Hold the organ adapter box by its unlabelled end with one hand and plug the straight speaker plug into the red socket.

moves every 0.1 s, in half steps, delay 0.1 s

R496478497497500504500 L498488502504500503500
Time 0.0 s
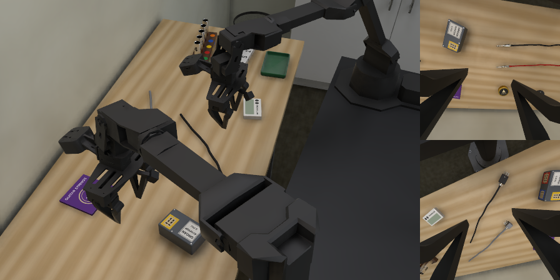C543 R512682461501600501461501408066 L464671386501600499460499408066

R496488499495494503500 L497492508502500500500
R494502499494484501500 L498498514500502498500
R492514499490468501500 L496504526497504493500
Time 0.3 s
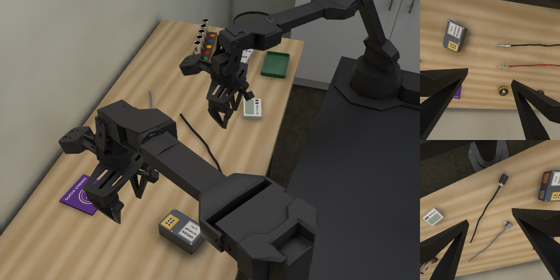C543 R512682461502600500463501407066 L464671386501600499461499408066

R488522500486454500500 L497510536495506491500
R486528500482442499500 L499514546494506489500
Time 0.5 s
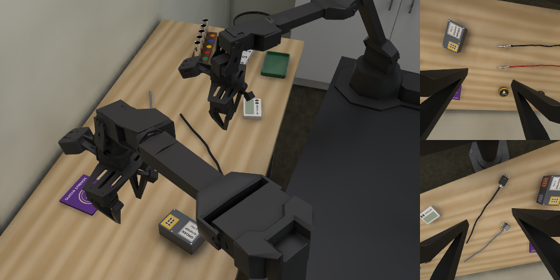C543 R512684461502600498472499404066 L464672387503600497460499408066

R484528500480434501500 L499518550494506487500
R486528496479430505500 L501520551494506487500
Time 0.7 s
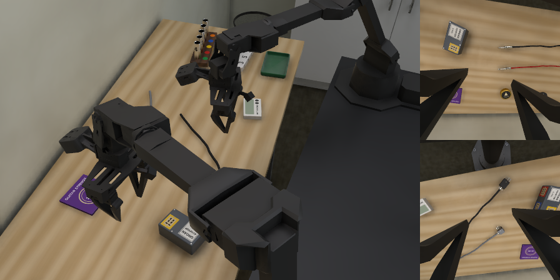C543 R511686461503600494490494401066 L464674390507600494458498409066

R487526494477430507500 L501524551494508487500
R489526490476430509500 L501526551494508487500
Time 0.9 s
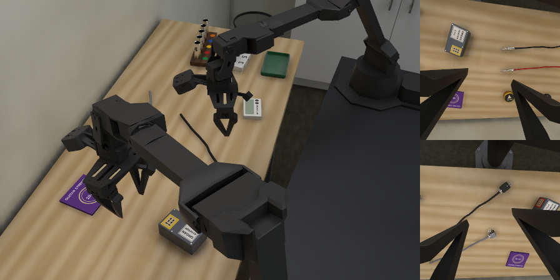C543 R510689461504599489511489401066 L464677394511599492457497410066

R491528491478430509500 L503528551494508487500
R494530489478430511500 L505530551494508487500
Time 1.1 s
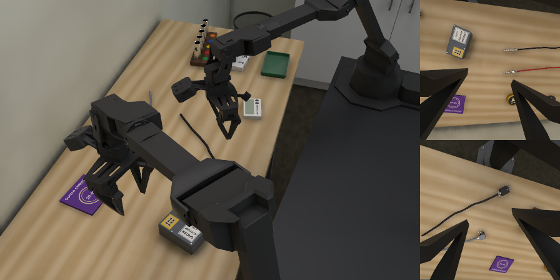C543 R509692460505599484532483407066 L464680397515598489455497411066

R496532487480430513500 L507530551494508487500
R498532486480430513500 L509532550494508487500
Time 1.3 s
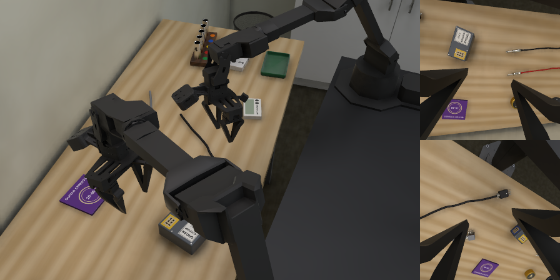C543 R509695459507598480551480417066 L464684401519597486453496412066

R501532482480430515500 L513534550496508487500
R503532480480428515500 L515536551496508487500
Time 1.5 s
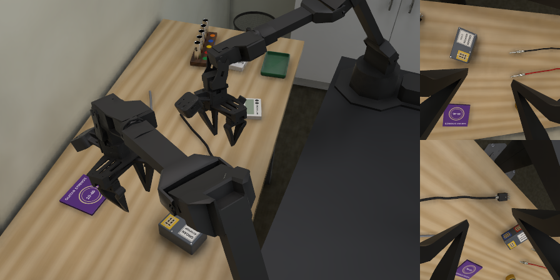C543 R509698458508597477568478430066 L465687404522596483452496413066

R505534477481428517500 L517538551498510488500
R508534475481428517500 L517540549498510488500
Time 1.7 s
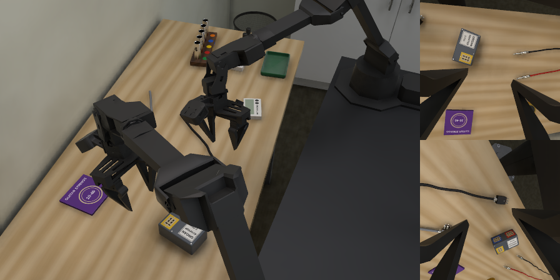C543 R510702457509596474583478448066 L466691408526595480450496414066

R510534473481428519500 L519540549498510488500
R515534470483428520500 L521542548497508490500
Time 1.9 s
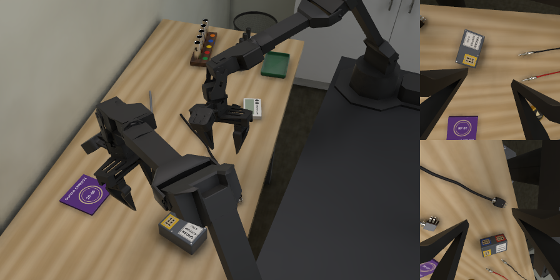C543 R510705455510595471593480468066 L468695411529593478447497415066

R517534466483426522500 L523544548499508490500
R519536464485430520500 L524546546501508490500
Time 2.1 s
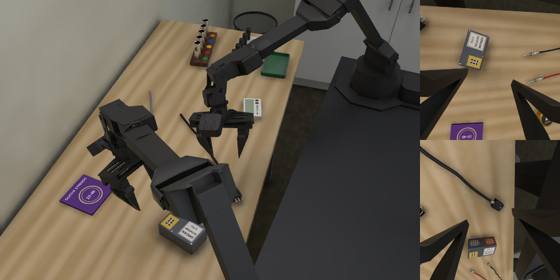C543 R511708454511594469598484489066 L469700414532592476445497416066

R519538464485432520500 L524546544503508492500
R519540466485442518500 L525548534501508492500
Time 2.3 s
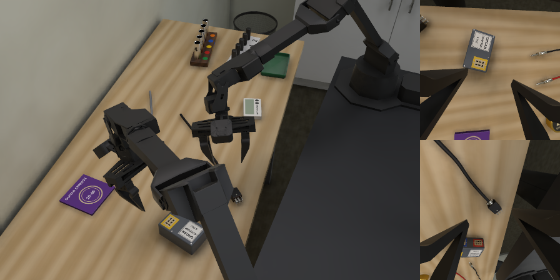C543 R513712451513594468599490511066 L471705417534591475444498417066

R517542468488452514500 L529552522501506494500
R512538471490468511500 L526542514503506496500
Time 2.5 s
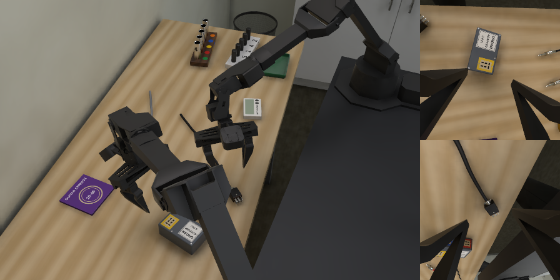C543 R514716449514593467596495528066 L473710419536589473442499418066

R509530477493480507500 L521524511
R507518483 L513508506504502501500
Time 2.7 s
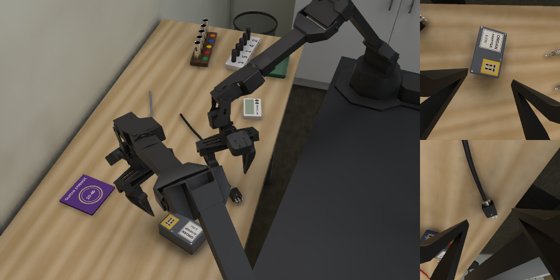C543 R515720447515593466593498537066 L475713420536589473441500419066

hold
R499498492 L503492505504500501500
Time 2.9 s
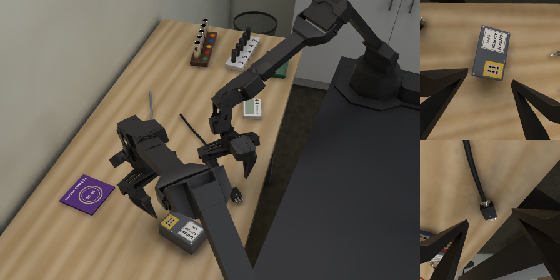C543 R516722446515593466592499539066 L476715420536589473441500420066

hold
hold
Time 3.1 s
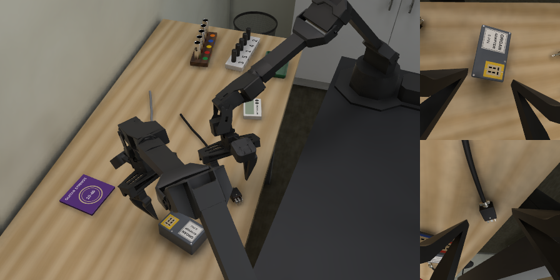C543 R516722446515593466592499539066 L476715420536589473441500419066

hold
R497490492497498504480
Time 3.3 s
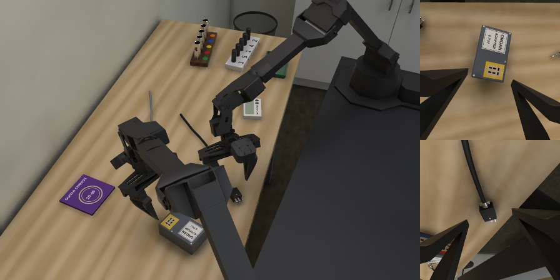C543 R516723446515593466592499539066 L477715420536589473441500419066

R492492485495496505500 L501484504508494497500
R487494478491492509500 L501486504511488494500
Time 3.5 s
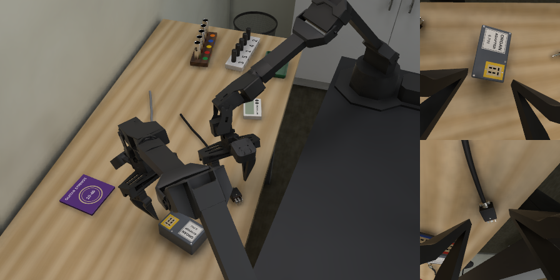C543 R516723446515593466592500540046 L477716420537589473441500419066

R487498476 L506492503
R489498476 L506494501
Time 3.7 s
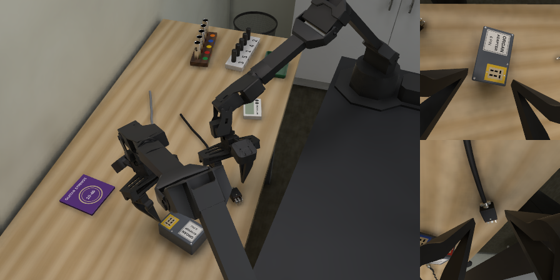C543 R516724445515592465591502542046 L478718420541588475444503417066

R493504479 L512502502
R497508479 L516510500
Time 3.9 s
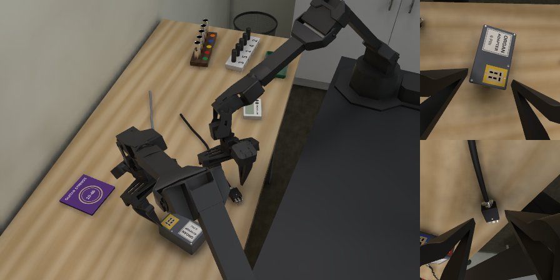C543 R516725444514592464591502542046 L479720418542588476445503416066

R497510477 L521526497506500503500
R497508479 L523536495504502501500
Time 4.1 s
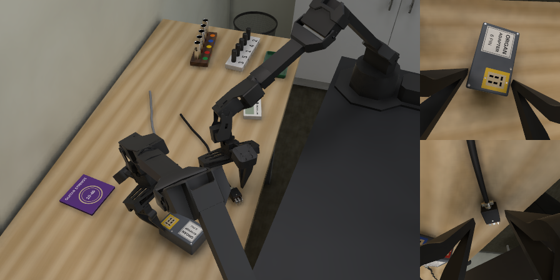C543 R516727443514592464591502542046 L480724417542588476445503416066

R495504479 L519530497
R495498481 L515524496502500500500
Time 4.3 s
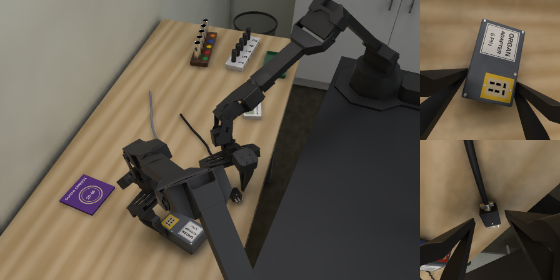C543 R517729443514592464591502542046 L482727417542588477445504417066

R492494485 L510516497
hold
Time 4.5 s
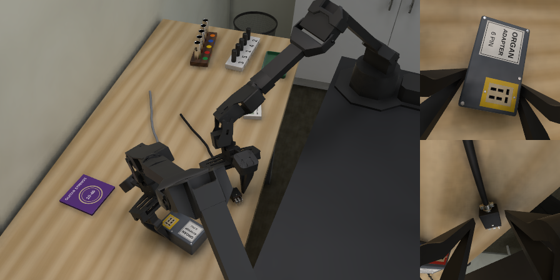C543 R517730442514592464591502542046 L483729416542588476445504416066

hold
hold
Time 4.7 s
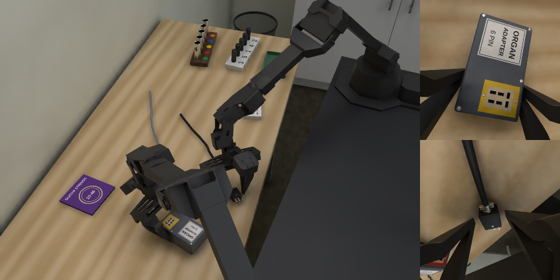C543 R517730442514592464591502542046 L483730416542588476445503416066

R492484489497500506460 L503496505502500498460
R492484489497500506460 L503494505502500498460
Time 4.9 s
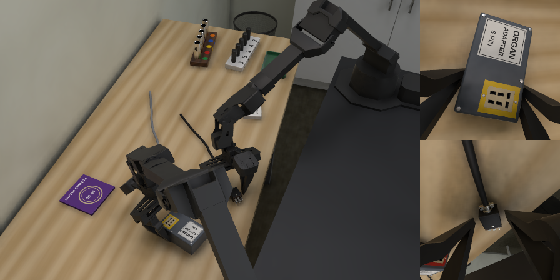C543 R517730442514592464591502542035 L483730416542588476445504416061

R492484489497500504465 L503494505502500500460
L503494505502500500490
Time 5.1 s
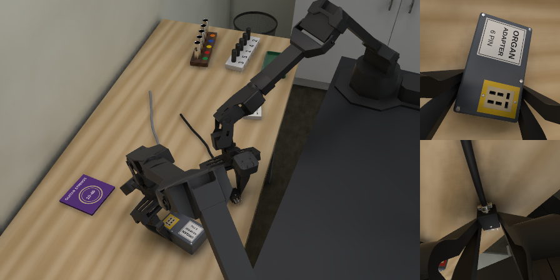C543 R516730442514592464591503542024 L483730416542588476445504416060

L503494505502502500490
R493484491 L503494505502502500490
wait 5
R489464490495498505500 L501478508504502503500
R485446490495498507500 L496462512505502505500
R483438491495500509500 L496454514
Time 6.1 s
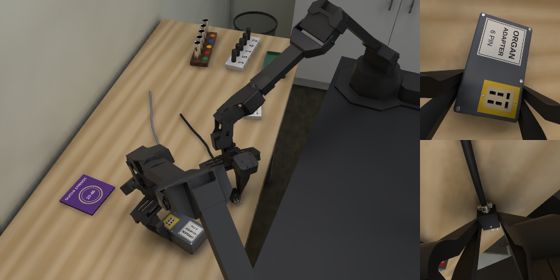C543 R517730442515592464591502542024 L483730416542588476445503416060

R481430491 L496446514
R479422491 L493438519507500507500
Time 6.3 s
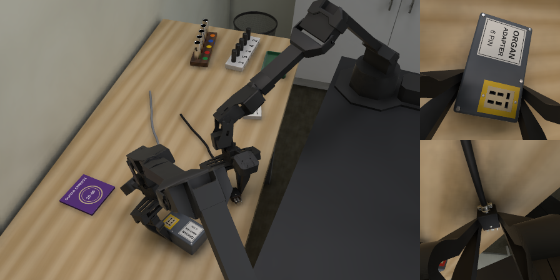C543 R516728442514592464590503543024 L483730415542587475445503417060

R483422493 L488430525511500510500
R484418498 L486428526510500514500
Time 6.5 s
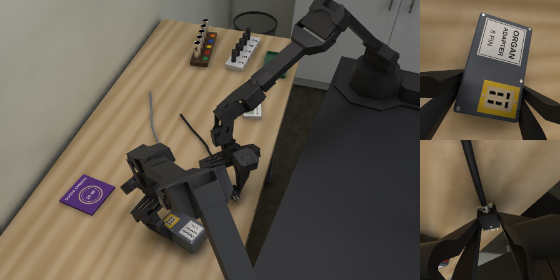C543 R516726442514592464590503542024 L483728415541588475445502416060

R482408501 L486426528510500516500
R479398507493500507500 L486426526507500519500
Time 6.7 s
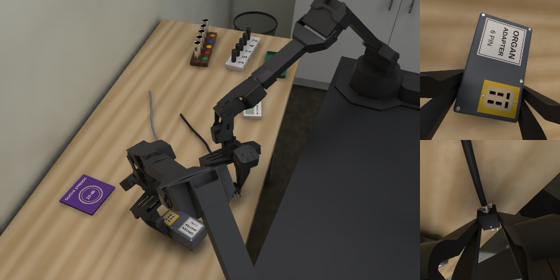C543 R516723442514592464590503543024 L482725416539589475445501416060

R476388511 L488424527507500523500
R475374517493502507500 L485424530508500529500
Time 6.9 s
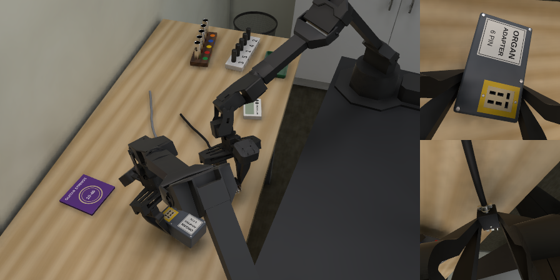C543 R516719443515592464590502543024 L482723417535590474446497416060

R474360525493502507500 L483422536509500538500
R477346535493502505500 L480422543509498548500
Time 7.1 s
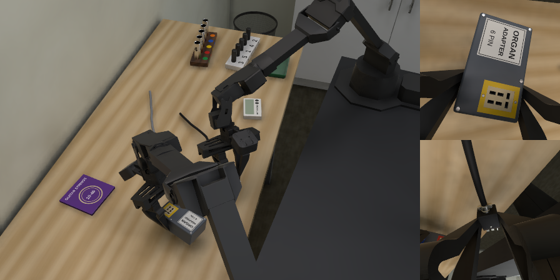C543 R515712445515592464590502543024 L481720418529592474447492416060

R479336547493504503500 L476420551510498558500
R483332558494508501500 L479418558511498566500
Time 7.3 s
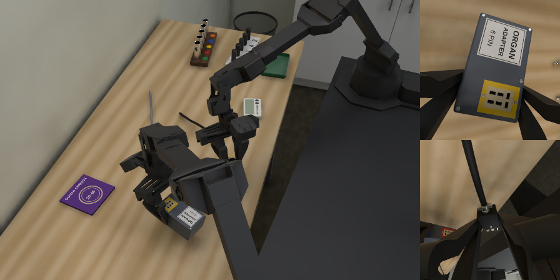C543 R515703449517592463591500542024 L480718420516595473449484415060

R490334565494512497500 L483416562512498570500
R498346568493518491500 L491418561513498575500
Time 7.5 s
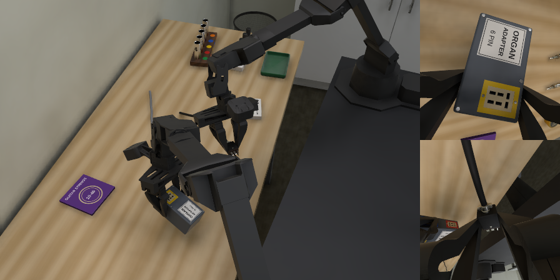C543 R514693454518591463592498540024 L479715423500596472454475415060

R504362567494522485500 L500426559515500575500
R511380566495526481500 L510440556515502575500
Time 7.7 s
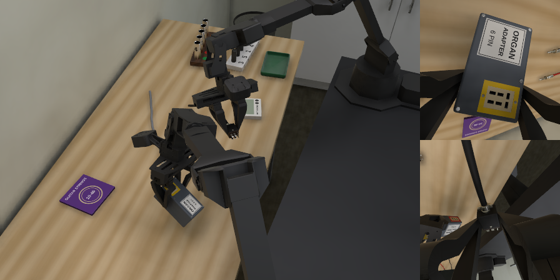C543 R515685459521590461594493534024 L479713426481594473461467414060

R513398563495530477500 L519452553514504573500
R518416557496532471500 L526452554518504571500
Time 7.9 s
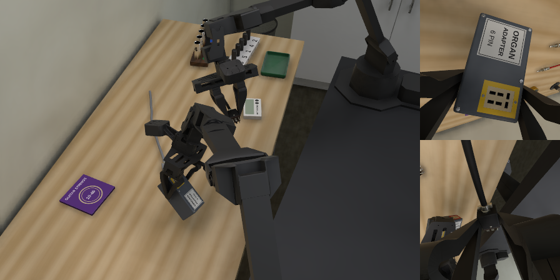C543 R516679465526588460595484526024 L481711430463589475468463413060

R520436554497532467500 L530448557522506572500
R519462547500532462500 L537450554524508570500
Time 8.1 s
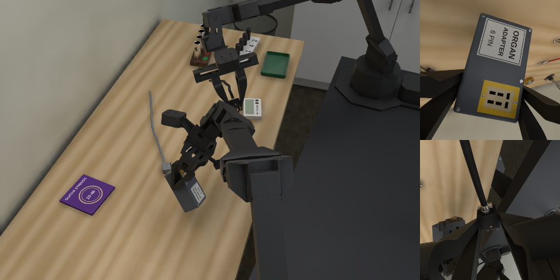C543 R517677469531585457595474517024 L483707434446582480476462411060

R516484541502532458500 L541448552526510569500
R515500537504532456500 L547444553531512567500
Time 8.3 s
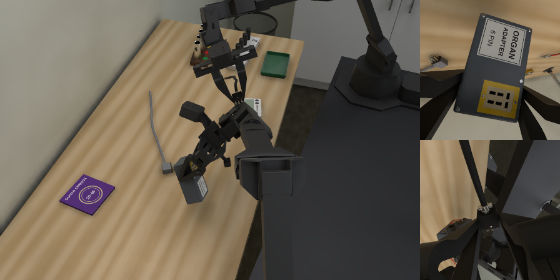C543 R519675473536582455593463508024 L486705438432572486481464409060

R513514532504530456500 L551438552533514565500
R510518530502528458500 L553434552535516564500
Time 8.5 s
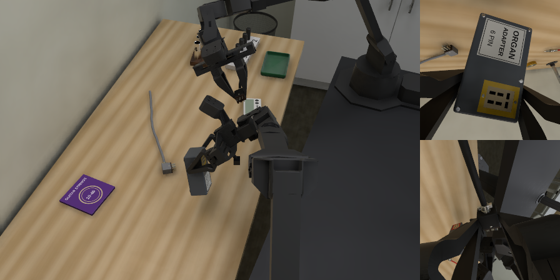C543 R520677476542578453587451499024 L491701442420559494485470406060

R508522527502526458500 L553430552537520562500
R508528527500524458500 L551428552542522561500
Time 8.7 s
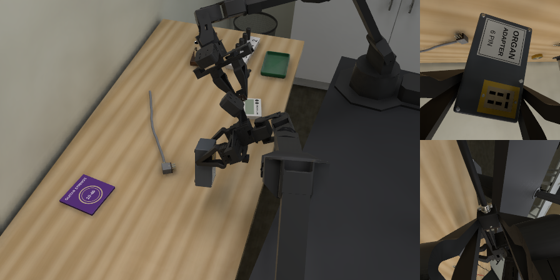C543 R520679478548573451581442492024 L495697446411546503485477404060

R508534527498524457500 L551426552544522559500
R506540525496522459500 L553422554547524555500
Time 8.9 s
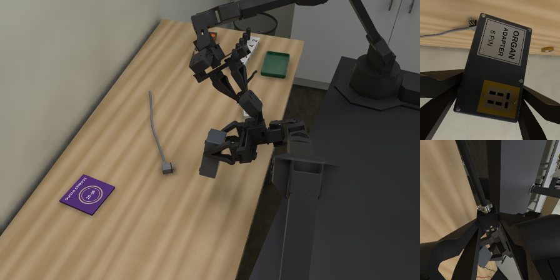C543 R521682480553567448572432487024 L499693450406530512483486403060

R501542522496522461500 L557420555545526553500
R496536514495518467500 L559422555542526545500
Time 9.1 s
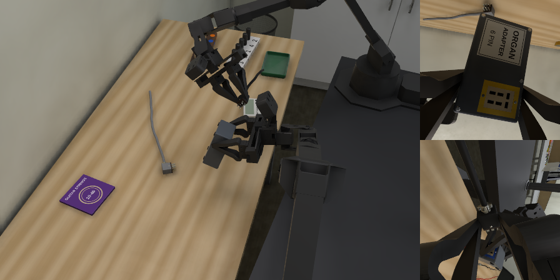C543 R521686482557560444563425483024 L503689453403515521478494403060

R491526505496516475500 L557428555537524538500
R491514493496510483500 L547440549530518527500
